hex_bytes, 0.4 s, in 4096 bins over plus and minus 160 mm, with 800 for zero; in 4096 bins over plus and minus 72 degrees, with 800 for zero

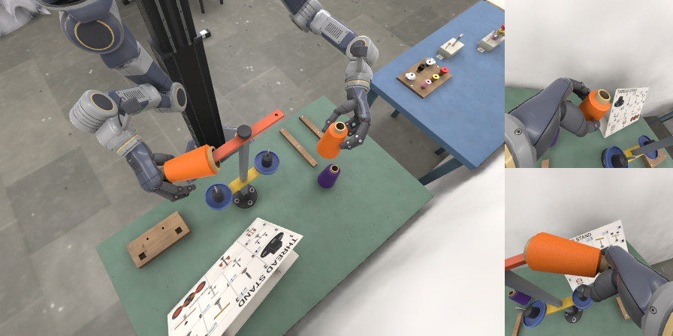R -161 550 213, 70 71 9, 11 2 -99, 32, tips 15 23 124, 24 70 126, 6 71 125, -10 40 66, -21 39 60. L 214 574 341, -68 47 -56, -63 0 77, 47, tips 15 -16 124, 24 -77 125, 7 -78 125, -10 -43 56, -22 -42 51. Base. Camera 900, -1 92 40, 100 1 0

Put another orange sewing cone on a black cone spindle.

800800800800800800AA7800800800800800800800800800800800800800800800A20AEDA197467FE85CA9E800800800800800800800800800800800800800800800800800800
